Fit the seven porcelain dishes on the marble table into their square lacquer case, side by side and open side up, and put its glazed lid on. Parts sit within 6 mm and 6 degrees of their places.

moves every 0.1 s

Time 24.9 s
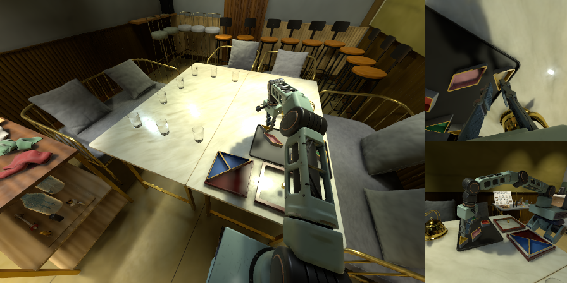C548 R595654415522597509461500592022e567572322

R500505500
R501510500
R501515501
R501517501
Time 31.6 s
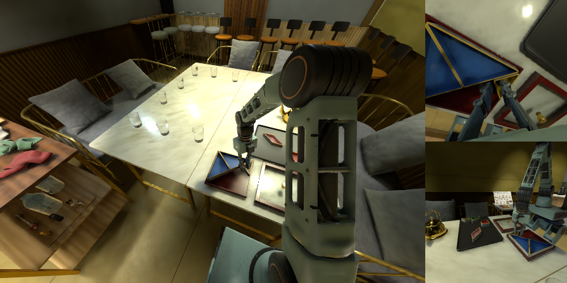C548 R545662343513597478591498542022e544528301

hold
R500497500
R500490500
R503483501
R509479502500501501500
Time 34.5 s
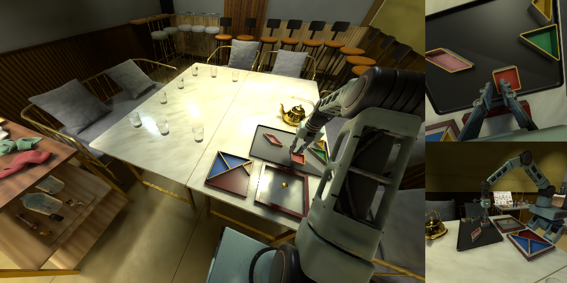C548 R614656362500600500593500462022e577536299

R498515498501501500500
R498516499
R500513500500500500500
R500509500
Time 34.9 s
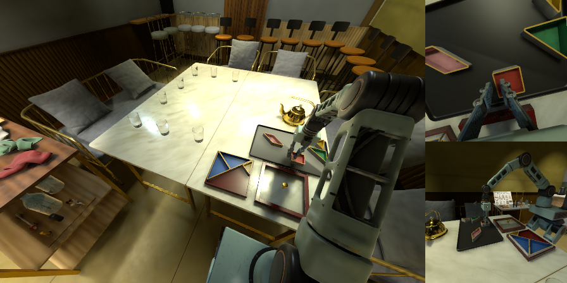C548 R614662361500600500592500462022e578538301

R500505500
hold
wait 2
R500500500500500500478
hold
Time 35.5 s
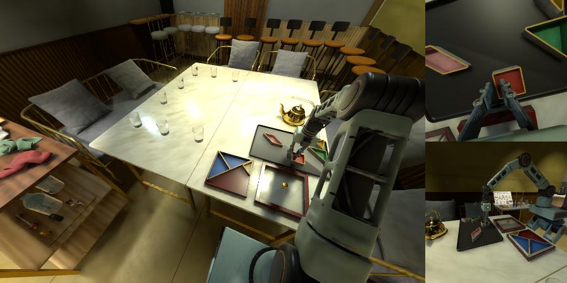C548 R614663361500600500592500462022e578539301

hold
hold
hold
hold
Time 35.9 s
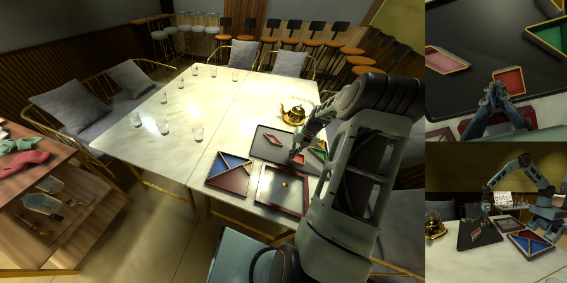C548 R614663361500600500592500462002e578539301

R500496500
R500489500
R499480499
R497473498
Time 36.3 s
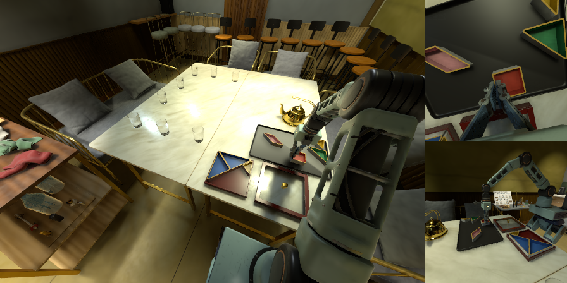C548 R614659361500600500592500462002e577536300

R486473495500498500500
R470479489500495500500
R457487484500491500500
R450493482499486500500
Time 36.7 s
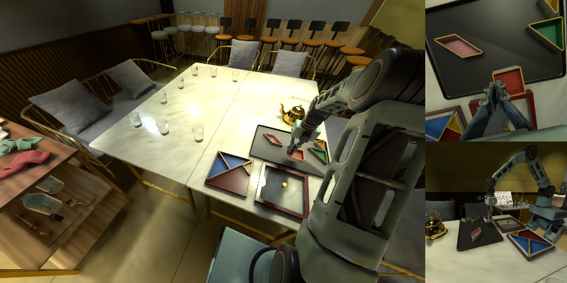C548 R605650358500600501594500467002e570526293

R450498482499483500500
R449500482499480500500
R450500482499479500500
R451500482499479500500
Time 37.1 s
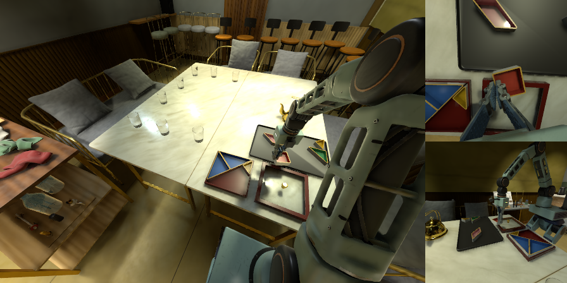C548 R582649350501600501600499494002e561519287

R451500482499479501500
R450500482500479501500
R451500482500481500500
R449499481499483500500
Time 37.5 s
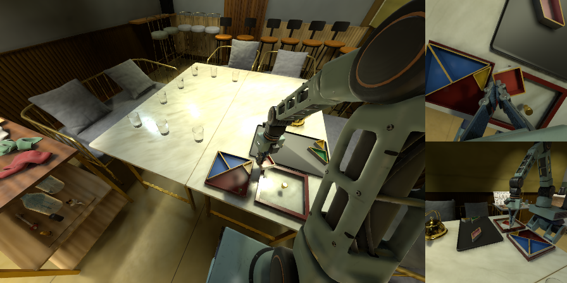C548 R558649341500600501596499529002e553514281

R450500482499487501500
R452502482500492501500
R459503485500496500500
R466505488
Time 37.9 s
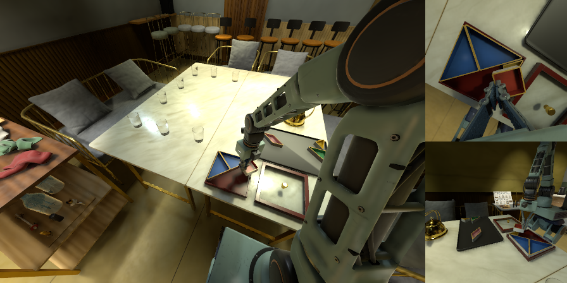C548 R537650334501600501591499542002e546512278

R477507491
R487508495
R494506498
hold
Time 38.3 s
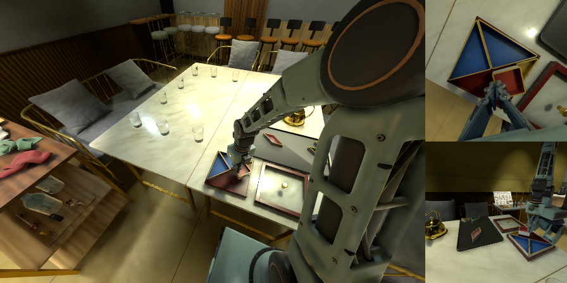C548 R530652332500600500591499542002e543512280

hold
hold
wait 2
R500503501
R500506501501500501500
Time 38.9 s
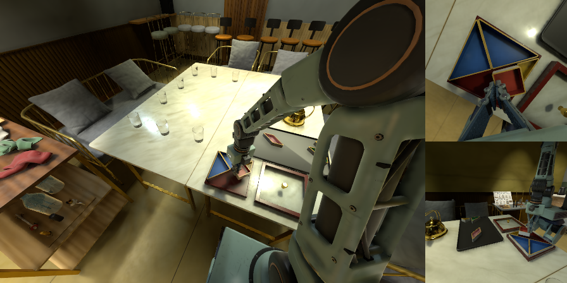C548 R530653332500600500591500542002e543513280

R500509501
R501512500
R500515500
R500515500
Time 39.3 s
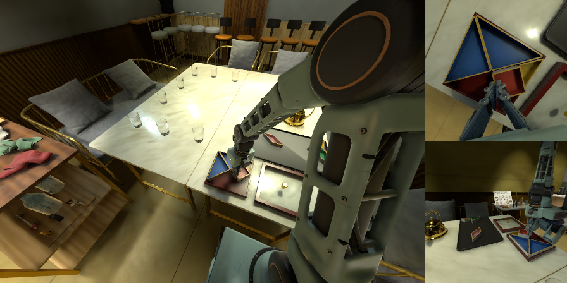C548 R530659332499600501591500542002e543515284

R500512502
R500507503
R500504502
R500503500
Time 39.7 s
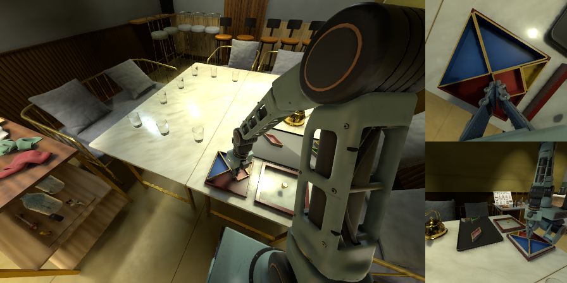C548 R530662332499600501591500542002e543517288

hold
R500501500
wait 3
R500501500500500500516
hold
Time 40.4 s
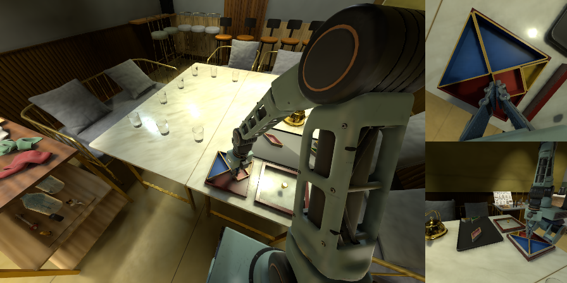C548 R530663333500600500591500542003e543517288

hold
hold
hold
hold
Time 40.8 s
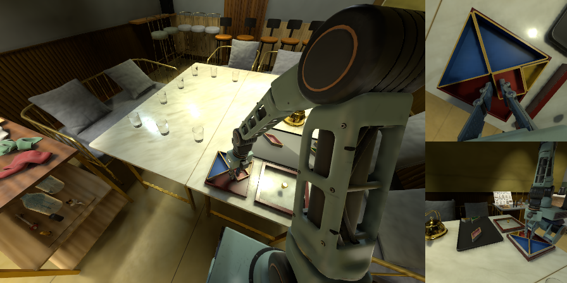C548 R530663333499600501591500542022e543517288

R500496500
R500490500
R504482501
R510476503500501500500
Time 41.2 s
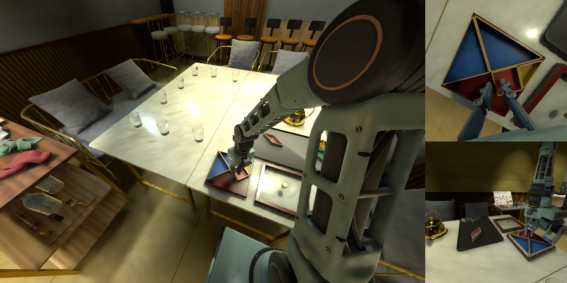C548 R531657333500600501591500542022e543515285

R521477508501502500500
R534483513501503500500
R545490517501505501500
R550496518501508501500
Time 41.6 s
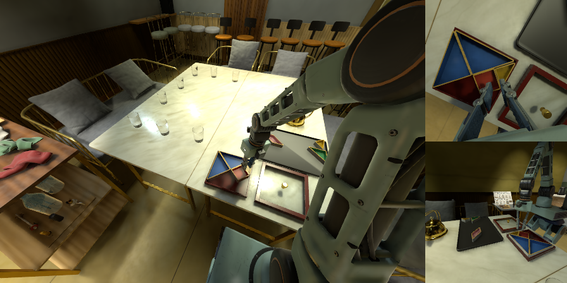C548 R545651338499600502593500537022e550513280

R551499518502510501500
R550500518503511500500
R550500518503513500500
R548500518503514500500
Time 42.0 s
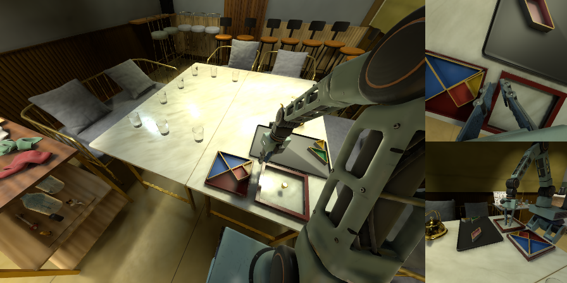C548 R569651346498600506598501519022e559515282

R548500518504514500500
R548500518504515500500
R547500517504515500500
R546500517504515499500
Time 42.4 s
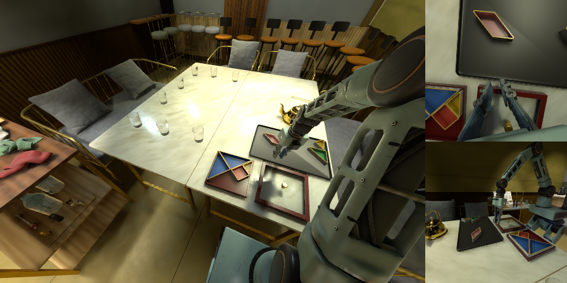C548 R590651354500599512600501496022e567520285

R545499517504515499500
R547500517504515499500
R547500517504514499500
R547499517504514499500
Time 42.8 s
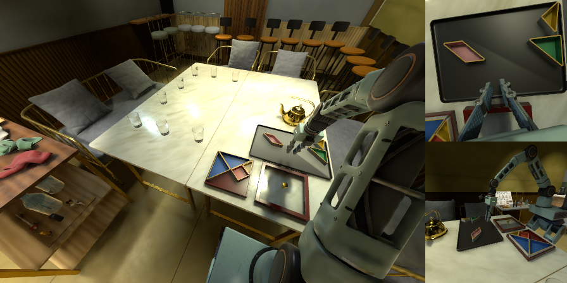C548 R608651360503599516597500477022e574525289

R547499517504514498500
R549500518504513498500
R550500519503512498500
R551500518503511499500
